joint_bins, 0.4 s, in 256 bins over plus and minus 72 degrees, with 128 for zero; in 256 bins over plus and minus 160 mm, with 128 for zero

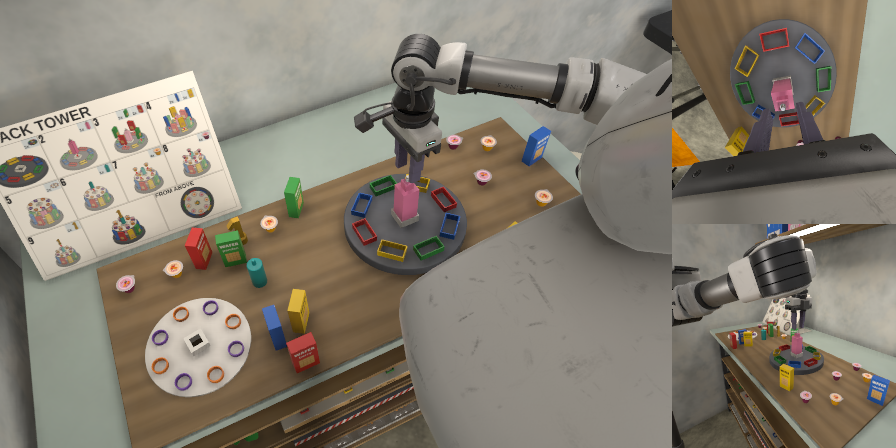R joints 71 104 -80 118 -73 91 -44, 649 -68 173, 0 0 -100, 100 6 0, 34. Torso joints 603. Base. Camera 82 297 862, 58 -22 -78, -42 -91 -6

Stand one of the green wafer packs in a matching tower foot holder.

109 128 127 116 127 130 109 98 128 128 128 128
